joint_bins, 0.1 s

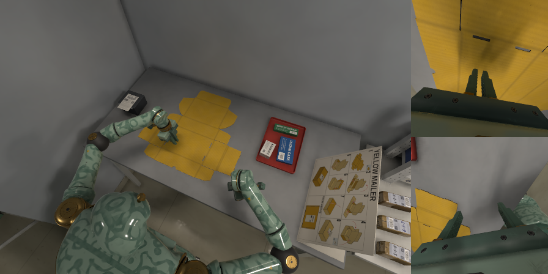R joints 91 56 -59 119 -140 126 72, 516 -250 82, 13 8 -99, -84 -52 -16, 80. L joints 104 32 -82 78 -116 101 105, 638 143 41, 0 -27 -96, 100 1 0, 11. Torso joints 145. Base. Camera 213 -281 1029, 45 25 -86, 43 -90 -4

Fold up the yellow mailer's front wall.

128 121 126 133 121 133 143 186 126 125 127 121 128 126 124 0 128 128 128 128
